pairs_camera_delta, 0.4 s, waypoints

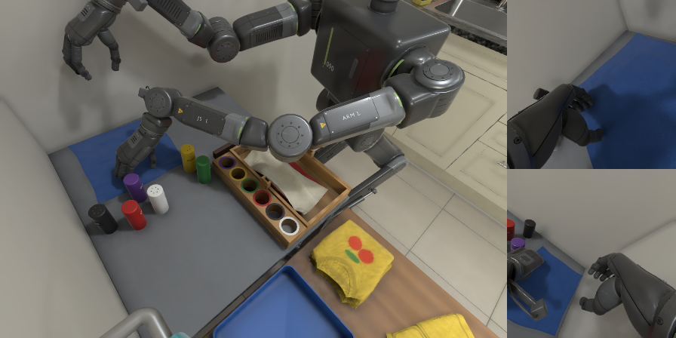R -364 -237 619, -15 59 79, -75 45 -48, 49, tips 15 15 124, 21 79 125, 4 79 125, -13 80 122, -28 81 110. L -315 2 724, -8 65 76, 80 -41 43, 51, tips 14 -14 124, 21 -80 125, 4 -80 125, -13 -80 122, -27 -82 110. Base. Camera 608, 8 -62 -78

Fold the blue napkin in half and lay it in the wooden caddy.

R: position x=-1 y=+0 z=+0 thumb thumb_x=+0 thumb_y=+0 thumb_z=+0 index index_x=+0 index_y=-1 index_z=+0 middle middle_x=+0 middle_y=-1 middle_z=+0 ring ring_x=+0 ring_y=+0 ring_z=+0 little little_x=+0 little_y=+0 little_z=+0 | L: position x=+0 y=+4 z=+3 rotation rx=-0.8 ry=+0.1 rz=-0.3 thumb thumb_x=+1 thumb_y=-1 thumb_z=+0 index index_x=+0 index_y=+1 index_z=+0 middle middle_x=+0 middle_y=+1 middle_z=+0 ring ring_x=+0 ring_y=+2 ring_z=+0 little little_x=+0 little_y=+2 little_z=+0 | base forward=+0 left=+1 turn_left=+0.0
